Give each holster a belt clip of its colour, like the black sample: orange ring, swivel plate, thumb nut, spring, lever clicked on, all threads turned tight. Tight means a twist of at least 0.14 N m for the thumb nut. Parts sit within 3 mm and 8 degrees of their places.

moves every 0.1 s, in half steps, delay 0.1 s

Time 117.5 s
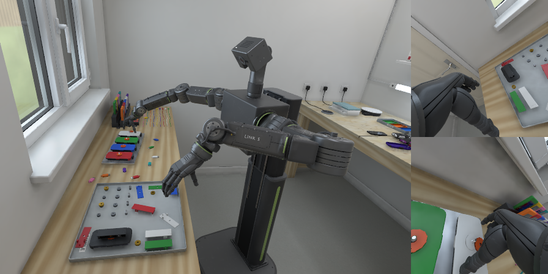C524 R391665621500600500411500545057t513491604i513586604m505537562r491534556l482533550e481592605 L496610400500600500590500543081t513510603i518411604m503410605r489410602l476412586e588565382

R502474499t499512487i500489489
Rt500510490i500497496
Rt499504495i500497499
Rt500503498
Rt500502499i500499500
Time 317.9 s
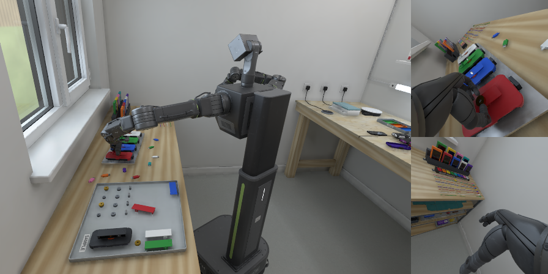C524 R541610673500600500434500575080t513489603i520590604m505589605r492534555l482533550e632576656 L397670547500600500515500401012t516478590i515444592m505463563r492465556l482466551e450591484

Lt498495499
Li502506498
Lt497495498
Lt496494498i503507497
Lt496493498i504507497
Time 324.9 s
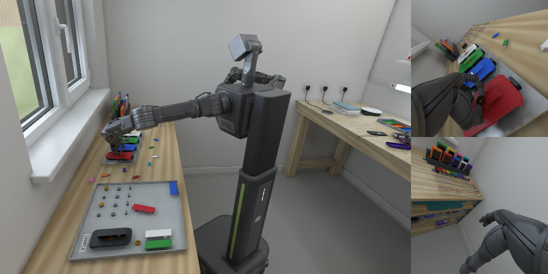C524 R541610673500600500434500575080t513489603i520590604m505589605r492534555l482533550e632576656 L397670546500600500515500401004t506473590i524451592m505463563r492465556l482466551e450591484

Lt501504500i500495500
Lt507504500i494495500
Lt511504500i489496500
Lt510502500i490498500
Lt507499500i495502500
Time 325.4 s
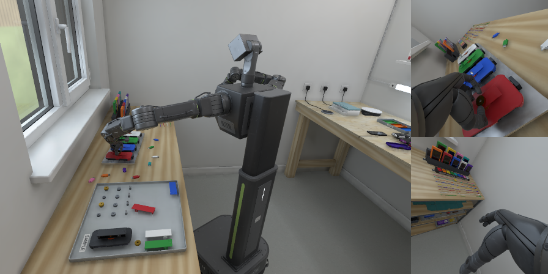C524 R541610673500600500434500575080t513489603i520590604m505589605r492534555l482533550e632576656 L397670547500600500515500401013t512478590i518443592m505463563r492465556l482466551e450591484

Lt503496499i499506499
Lt501493498i501509498
Lt498493498
Lt498495499
Lt497495499i501505498
Lt497495499i503506498
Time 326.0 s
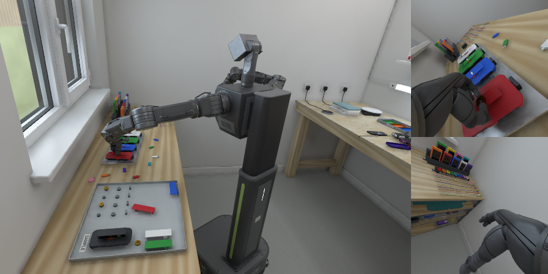C524 R541610673500600500434500575080t513489603i520590604m505589605r492534555l482533550e632576656 L397670547500600500515500401008t516475590i515447592m505463563r492465556l482466551e450591484

Lt496494498
Lt495494498i504507497
Lt495493498i503507497
Lt496492498i502507497
hold
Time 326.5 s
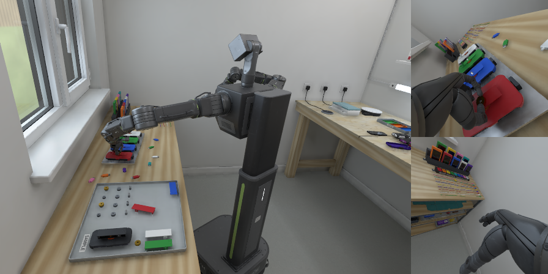C524 R541610673500600500434500575080t513489603i520590604m505589605r492534555l482533550e632576656 L397670546500600500515500401006t510474591i521449592m505463563r492465556l482466551e450591484

Lt496498500i502501500
Lt495501500i503498500
Lt495503500i504496500
Lt499503500i502496500
Lt504504500i496495500
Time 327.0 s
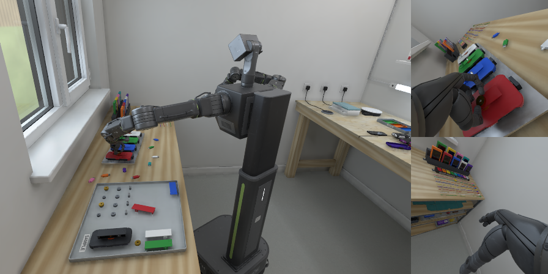C524 R541610674500600500434500575080t513489603i520590604m505589605r492534555l482533550e632576656 L397670547500600500515500401006t504474591i525448592m505463563r492465556l482466551e450591484

Lt510503500i491496500
Lt511503500i489497500
Lt508500500i493500500
Lt504497499i497504499
Lt501494499i500508499
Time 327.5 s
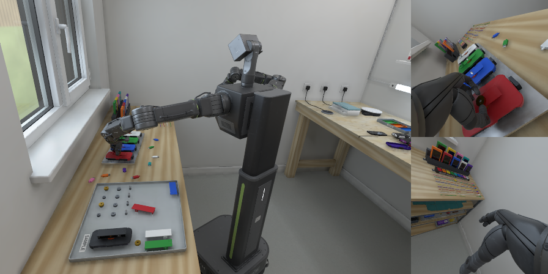C524 R541610673500600500434500575080t513489603i520590604m505589605r492534555l482533550e632576656 L397670547500600500515500401013t515478591i515443592m505463563r492465556l482466551e450591484

Lt500493498i501509498
Lt499495499
Lt498495498
Lt497495498i502506498
Lt496494498i503506498
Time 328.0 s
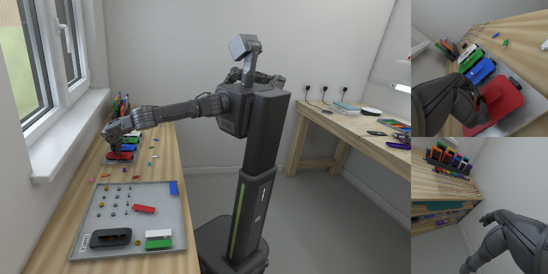C524 R541610673500600500434500575080t513489603i520590604m505589605r492534555l482533550e632576656 L397670547500600500515500401008t516475591i515447592m505463563r492465556l482466551e450591484

Lt495494498i504506498
Lt495493498i504507498
Lt496493498
Lt497492498i502507497
hold
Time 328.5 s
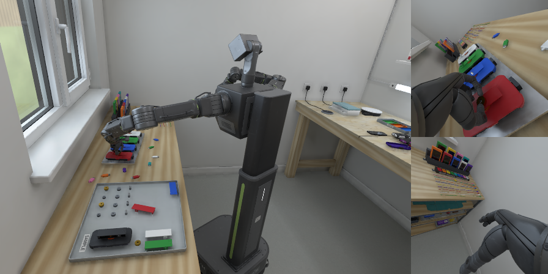C524 R541610673500600500434500575080t513489603i520590604m505589605r492534555l482533550e632576656 L397670547500600500515500401006t510474591i521449592m505463563r492465556l482466551e450591484

L500502500t498496499i500503498
Lt495501500i501498500
Lt493503500i503495501
Lt496504501
Lt502504500i498495500
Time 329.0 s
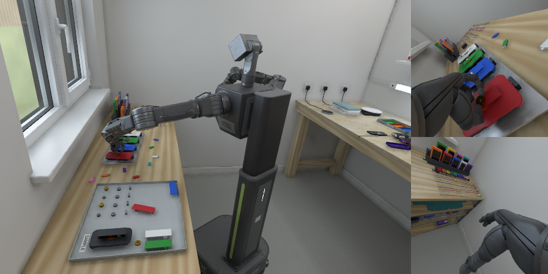C524 R541610673500600500434500575080t513489603i520590604m505589605r492534555l482533550e632576656 L397670547500600500515500401005t505474590i525450591m505463563r492465556l482466551e450591484

Lt508504500i493495500
Lt510503500i490496500
Lt499500500i501500500
Lt500501500i499499500
Lt502502500i496498500m500501500r500501500l500501500
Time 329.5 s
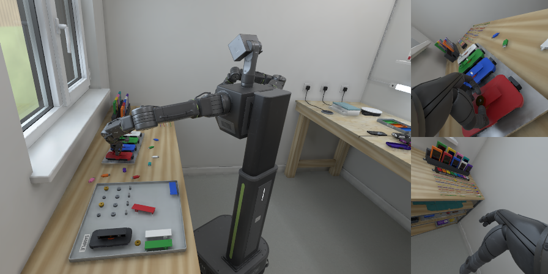C524 R541610673500600500434500575080t513489603i520590604m505589605r492534555l482533550e632576656 L397670547500600500515500401013t511478591i519443592m505463563r492465556l482466551e450591484

Lt505502500
Lt503502500i497498500
Li498499500l500500499
L502498499501490502500
L500498497500466500500
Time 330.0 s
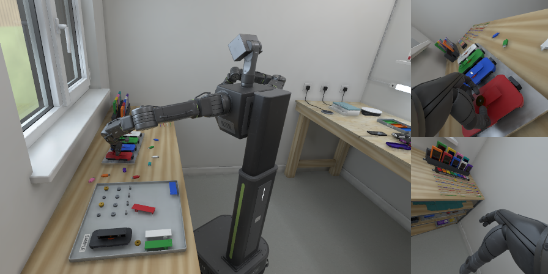C524 R541610673500600500434500575080t513489603i520590604m505589605r492534555l482533550e632576656 L397670547500600500515500401016t514481590i515441592m505463563r492466556l482467551e450591484

L500500497498442501500
L500498497498428501500
L502498499501434502500t501495500i501505500
L503496503
L503496503503480500500i501505500
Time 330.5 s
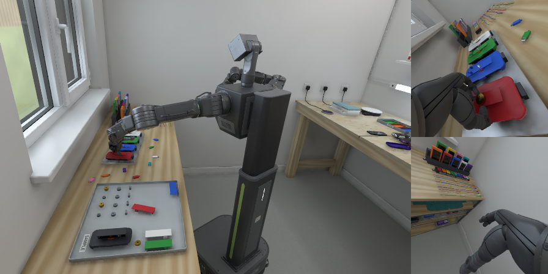C524 R541610673500600500434500575080t513489603i520590604m505589605r492534555l482533550e632576656 L397670546500600499548499412015t514480591i514442592m505463563r492466556l482467550e452588480

Lt500498500i500505500
Li500505500
Lt500499499i500504498r500500499
Lt501489495i502511493m500500498r500500497l500500498
Lt502480489i504518487m500500497
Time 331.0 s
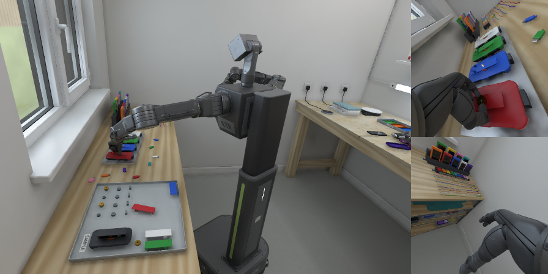C524 R541610673500600500434500575080t513489603i520590604m505589605r492534555l482533550e632576656 L397670546500600500555500417008t514477591i515448592m505464563r492466555l482467550e452588480

Lt502479488i504519487r500500497l501500498
Lt503476486i505522485m500500497l501499498
Li505523484r500500498
Lt503476485m500500497r500500498l500500498
Lr500500498l500500498
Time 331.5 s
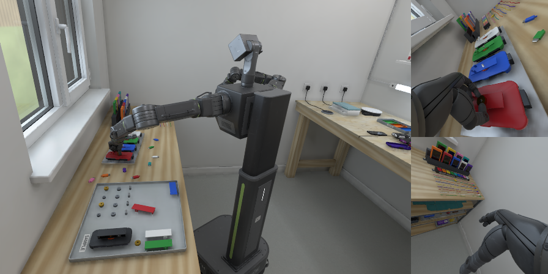C524 R541610673500600500434500575080t513489603i520590604m505589605r492534555l482533550e632576656 L397670546500600500555500417007t514475591i515448592m505463558r492466551l482466546e452588480

hold
Lm500500497r500500498l500500498
L502502499500508500500
L500502497500520500500
L500502497500528500500m500499498r500499499l500499499
L500502497500534500500
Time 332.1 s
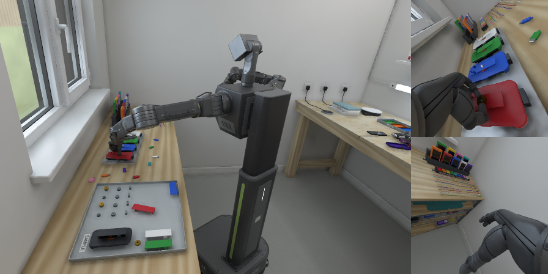C524 R541610674500600500434500575080t513489603i520590604m505589605r492534555l482533550e632576656 L397670546500600500551500414007t514475591i515448592m506463554r492466549l482466544e452588480

L500502497500536500500
L502502499500536500500
L502502499503536500500r499499499
L502502499503536500500
L502502499500536500500
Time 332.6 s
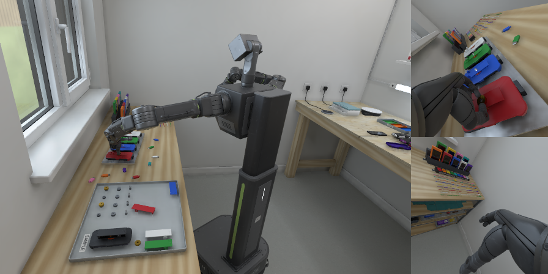C524 R541610674500600500434500575080t513489603i520590604m505589605r492534555l482533550e632576656 L397670547500600500529500404007t515475591i515448592m505462553r492465547l482465543e451590482

L502502499500536500500
L502502499500538500500
L502502499500538500500e488508529
L502502499500538500500
L502502499500536500500
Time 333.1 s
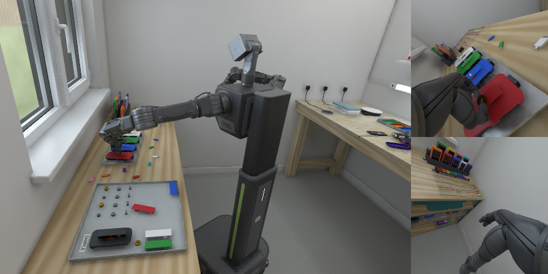C524 R541610674500600500434500575080t513489603i520590604m505589605r492534555l482533550e632576656 L397670547500600500504500400008t516475591i515448592m505462553r491464547l482465543e449592486

L500502497500536500500
L503502497500536500500
L503502497500536500500
L503502497500536500500
L503502497500538500500
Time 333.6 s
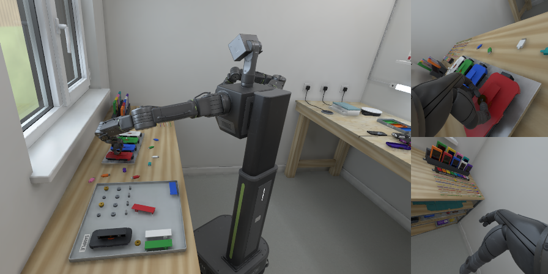C524 R541610674500600500434500575080t513489603i520590604m505589605r492534555l482533550e632575656 L397670547500600501479501402008t517475591i515448593m505462553r491464547l482465543e447594491

L503502497500536500500
L503502497500528500500
hold
hold
hold
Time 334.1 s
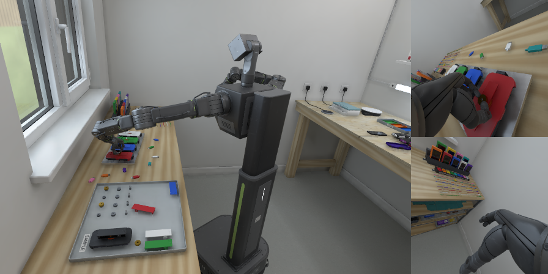C524 R541610674500600500434500575080t513489603i520590604m505589605r492534555l482533550e632575656 L397670547500600501462501408008t519475591i515447593m505462553r491464547l482465543e446596497

hold
L502498499500500500500t497477484i506524481
hold
hold
hold
L502498499500500500500
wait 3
Lt497482489i504520487
Lt498493497i501508497
Lt500501500i500499500
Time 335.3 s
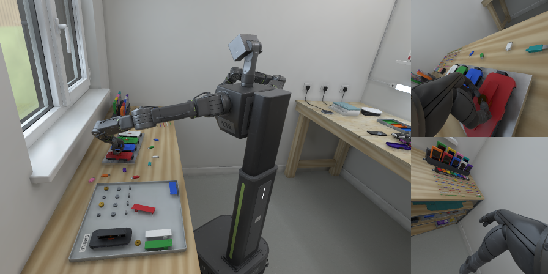C524 R541610673500600500434500575080t513489603i520590604m505589605r492534555l482533550e632575656 L397670547500600501462501407007t519475591i515448593m505462553r491464547l482465543e446596498

Lt500502500
Li500498500
Lt500503500i500497500
Lt499505500i499494499m500500502r500500501l500500501
Lt497505500i499494499m500501505r500502503l500501503
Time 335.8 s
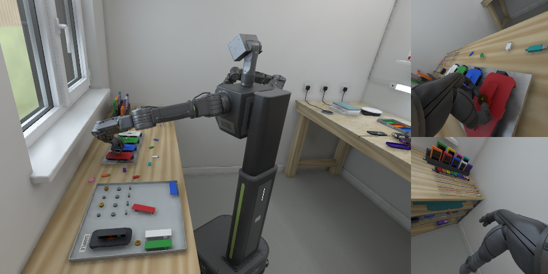C524 R541610673500600500434500575080t513489603i520590604m505589605r492534555l482533550e632575656 L397670547500600501462501408012t519478591i514444593m505462553r491464547l482465543e446596498

Lt497503500m500502506r500501505
Lt497501499i500499499m500501506r500501503l501501504
Lm500500505l500500503
Lr500500502
Lt499500500
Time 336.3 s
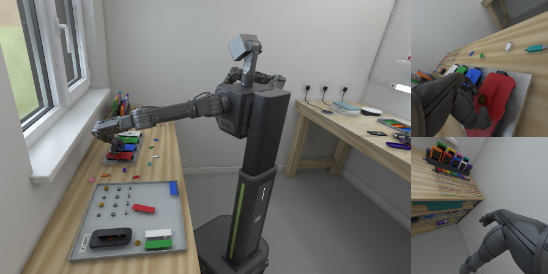C524 R541610673500600500434500575080t513489603i520590604m505589605r492534555l482533550e632575656 L397670547500600501462501408017t515481590i514440591m505464561r491466552l482466548e446596498

Ll500500501
Lr500500502
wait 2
L503490497498502501500r500500501
L505478496497502503500t500501500i500499500
L505458496
L505448496
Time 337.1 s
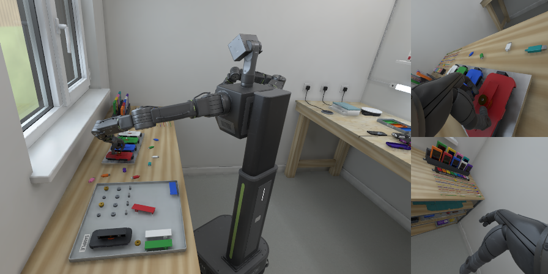C524 R541610673500600500434500575080t513489603i520590604m505589605r492534555l482533550e632575656 L397669547500600500461500408017t514481590i514440591m505464562r491466555l481466549e446596497

L503456497
hold
hold
hold
hold
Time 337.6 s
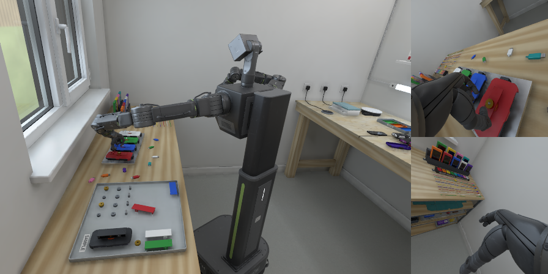C524 R541610673500600500434500575080t513489603i520590604m505589605r492534555l482533550e632575656 L397662547499600500461499408018t514482590i514439591m505464562r491466555l481466549e446592494

B497498505
B490492518
L504496499 B480483536
L509492498500500500500 B472475552
B467472560
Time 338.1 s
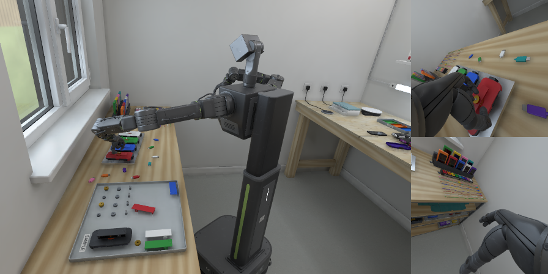C524 R537610670501600500429500570080t513489603i520590604m505589605r492534555l482533550e631576658 L403663534500600499468499405018t514482590i514439591m505464562r491466555l481466549e454592486

B468472560
B472476552
B480483537
L494504502 B491492518
hold
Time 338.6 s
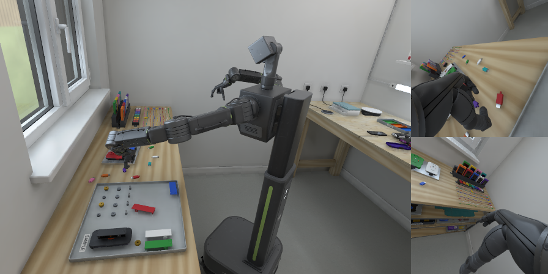C524 R535610661500600500418500557080t513489603i520590604m505589605r492534555l482533550e627575665 L426661502500600499485499401018t514482590i514439591m505464562r491466555l481466549e485593464

hold
hold
hold
hold
L506496500
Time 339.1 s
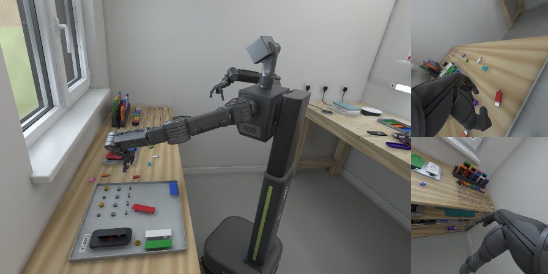C524 R534610661500600500418500557080t513489603i520590604m505589605r492534555l482533550e626575666 L425662502500600499485499401018t514482590i514439591m505464562r491466555l481466549e486592464

hold
hold
hold
hold
hold
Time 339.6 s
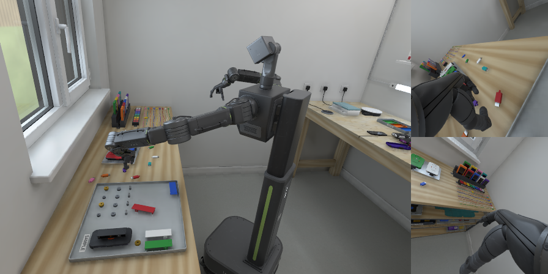C524 R534610661500600500418500557080t513489603i520590604m505589605r492534555l482533550e627575666 L425662502500600499485499401018t514482590i514439591m505464562r491466555l481466549e486592464

L496492493500488500500
L490486485501474502500
L481484472501454502500
L476484463501440502500
L472486458500432500500
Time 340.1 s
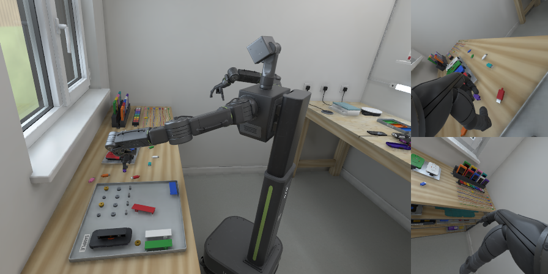C524 R534610661500600500418500557080t513489603i520590604m505589605r492534555l482533550e627575666 L423660500500600500501500400018t514482590i514439591m505464562r491466555l481466549e488591461

L468490456501428502500
L466492458501426502500
L468494456501426502500
L468496456500426500500
L469500455500426500500
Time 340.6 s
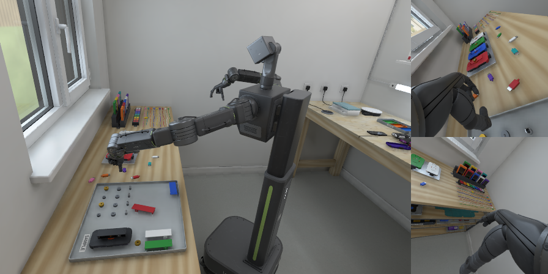C524 R534610661500600500418500557080t513489603i520590604m505589605r492534555l482533550e627575666 L416659491500600500550500413018t514482590i514439591m505464562r491466555l481466549e493589454

L468504456498426501500
L468508456500426503500
L468514456500426503500
L468522456500426503500
L471534459501430502500
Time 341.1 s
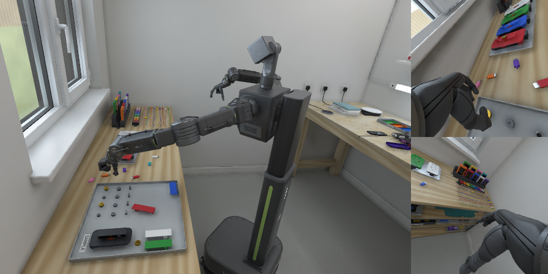C524 R534610661500600500418500557080t513489603i520590604m505589605r492534555l482533550e627575666 L409661482500600500587500450018t514482590i514439591m505464562r491466555l481466549e495588452

L474542464498438501500e477508525
L482542473498456501500
L489536483498474501500
L496522493
hold
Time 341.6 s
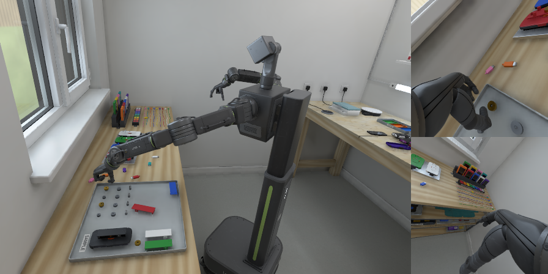C524 R534610661500600500418500557080t513489603i520590604m505589605r492534555l482533550e627575666 L404669476500600500598500483018t514482590i514439591m505464562r491466555l481466549e492589455

hold
hold
L504508502
L507518502
L507532502
L507540502
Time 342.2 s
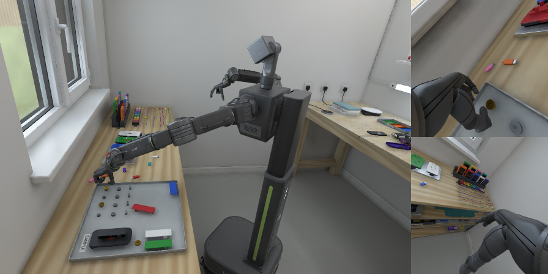C524 R534610661500600500418500557080t513489603i520590604m505589605r492534555l482533550e627575666 L405671476500600500599500484018t514482590i514439591m505464562r491466555l481466549e491590456

L504538502
L504534502
L503522500
L503514500
hold
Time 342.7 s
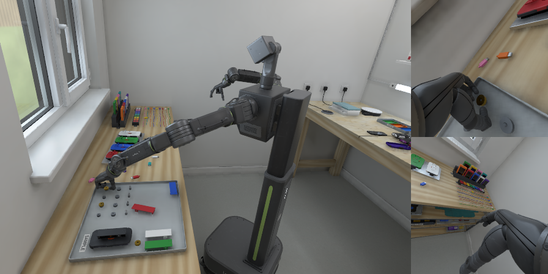C524 R534610661500600500418500557080t513489603i520590604m505589605r492534555l482533550e627575666 L405678476500600500599500484018t514482590i514439591m505464562r491466555l481466549e489594459

hold
hold
Lt500497500i500503500l501501501
Lt500495500i500505500
hold
Li500505500
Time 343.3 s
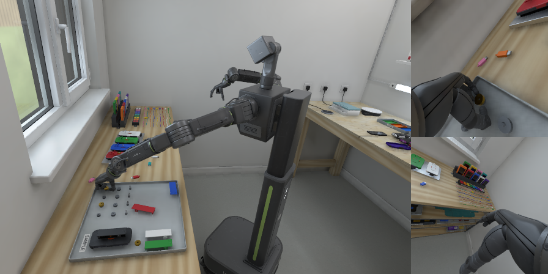C524 R534610661500600500418500557080t513489603i520590604m505589605r492534555l482533550e627575666 L405679476500600500599500483014t514480590i514442591m505464562r491466555l482467550e489594460

Li500505500
Lt500498500i500505500
Lt501497500i501505500
Lt500501500i500501500
Lt500498499i500503498m500500499r500500499l500500499
Lt500497498i501504497m500500497r500500497l500500498
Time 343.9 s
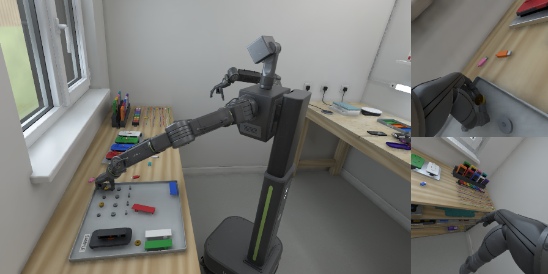C524 R534610661500600500418500557080t513489603i520590604m505589605r492534555l482533550e627575666 L405679476500600500599500484009t514477591i515447592m506464562r491466555l482467550e489594460

Lt501495499i501505498l501500498
L503492500m500500497l501500498
L503486500m500500497r500500498l501500498
L502474499r500500498l500500498
L502462499t500496498m500500497r500500498l500500498
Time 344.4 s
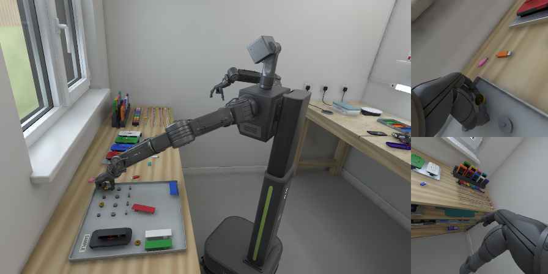C524 R534610661500600500418500557080t513489603i520590604m505589605r492534555l482533550e627575666 L405679476500600500599500484008t515476591i515448592m506464558r492466552l483467547e489594459

L503442500
L503428500m500499498r500499498l500499499
L504422502
L503428500
L503448500
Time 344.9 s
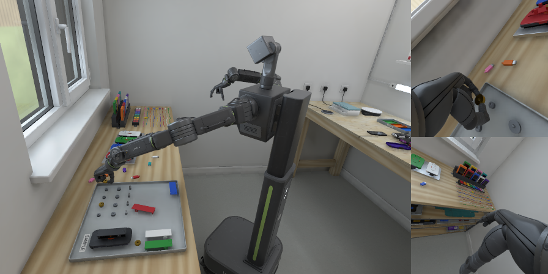C524 R534610661500600500418500557080t513489603i520590604m505589605r492534555l482533550e627575666 L405668476500600500599500484008t515476590i515448592m506463554r492466549l482466545e492589455

hold
hold
hold
hold
B503501496
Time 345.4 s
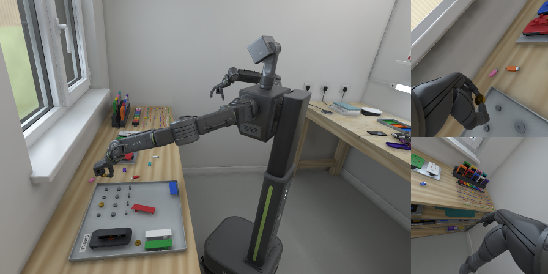C524 R534610661500600500418500557080t513489603i520590604m505589605r492534555l482533550e627575666 L405661476500600500599500484008t515476590i515448592m506463554r492465549l482466545e494587453

B513503484
B527505467
B540507452
B547508443
B549508441
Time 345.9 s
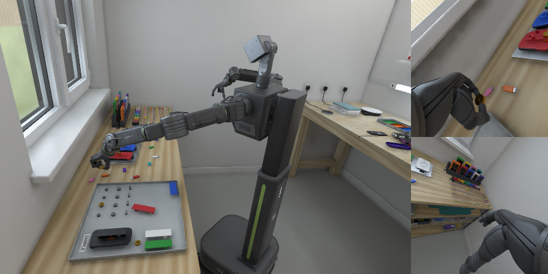C524 R536609668500600501423499563080t513489603i520590604m505589605r492534555l482533550e628575667 L393661495499600500597501475008t515476590i515448592m506463554r492465549l482466545e478587466

B544507446
B535506458
L510490494 B521504474
hold
hold
